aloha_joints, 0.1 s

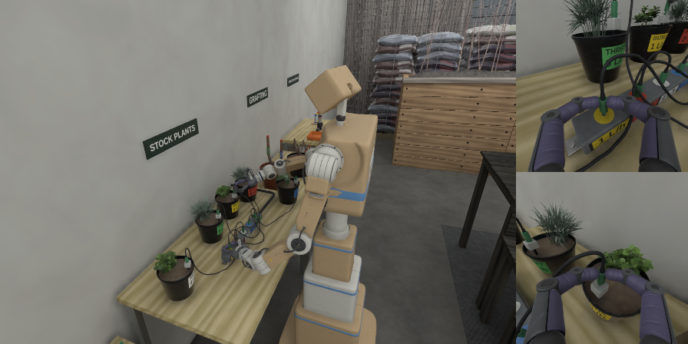R joints 34 15 -38 60 -17 -2 116, 615 -106 191, 76 56 -32, 61 -79 4, 7, tips 0 -12 130, 0 12 131. L joints 7 7 7 49 -40 15 73, 484 211 63, 84 -48 -24, -50 -87 -2, 7, tips 0 13 129, 0 -10 131. Torso joints 655. Base. Camera -163 1187 983, 39 -82 -42, -91 -40 -5
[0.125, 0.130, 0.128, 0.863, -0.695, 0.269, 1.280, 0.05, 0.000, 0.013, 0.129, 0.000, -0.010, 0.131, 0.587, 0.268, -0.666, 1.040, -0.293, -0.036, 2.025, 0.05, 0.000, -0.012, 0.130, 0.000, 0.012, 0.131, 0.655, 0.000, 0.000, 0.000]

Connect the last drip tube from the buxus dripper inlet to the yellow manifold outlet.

[0.133, 0.131, 0.122, 0.842, -0.693, 0.279, 1.274, 0.00, 0.000, 0.007, 0.126, 0.000, 0.000, 0.125, 0.589, 0.262, -0.668, 1.027, -0.290, -0.028, 2.021, 0.00, 0.000, -0.005, 0.126, 0.000, 0.000, 0.124, 0.655, 0.000, 0.000, 0.000]
